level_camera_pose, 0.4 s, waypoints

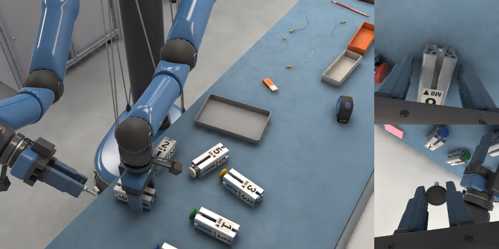R -223 673 464, 83 50 -23, -7 52 85, 28. L -111 841 551, 0 100 0, -35 0 -94, 64. Camera 870, 0 73 69, 100 0 0
R444668366583550477493552585028 L472710388500600500465500406064

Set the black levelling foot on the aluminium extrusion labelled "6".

R444668366583550477493552585000 L472712388500600500465500406064
